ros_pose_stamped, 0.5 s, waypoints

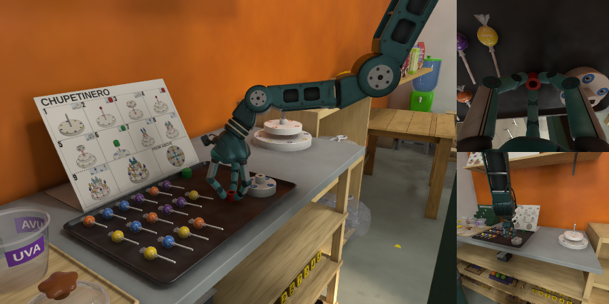R 329 356 845, 0 0 -100, -27 -96 0, 22, tips 0 -19 151, 16 9 152, -17 10 152. Base. Camera -361 793 1237, 80 -50 -33, -53 -85 -1
pose: {position: {x: 0.3289, y: 0.3561, z: 0.8451}, orientation: {x: -0.991, y: 0.137, z: 0.001, w: 0.001}}
gripper: {position: 0.0218}
thumb: {thumb_x: 0.0000, thumb_y: -0.0192, thumb_z: 0.1512}
index: {index_x: 0.0164, index_y: 0.0095, index_z: 0.1520}
middle: {middle_x: -0.0168, middle_y: 0.0097, middle_z: 0.1516}
base: {forward: 0.0000, left: 0.0000, turn_left: 0.000}

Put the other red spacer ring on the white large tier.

pose: {position: {x: 0.3395, y: 0.3440, z: 0.8849}, orientation: {x: -0.986, y: 0.166, z: 0.002, w: -0.001}}
gripper: {position: 0.0068}
thumb: {thumb_x: 0.0000, thumb_y: -0.0146, thumb_z: 0.1491}
index: {index_x: 0.0086, index_y: 0.0049, index_z: 0.1484}
middle: {middle_x: -0.0096, middle_y: 0.0052, middle_z: 0.1482}
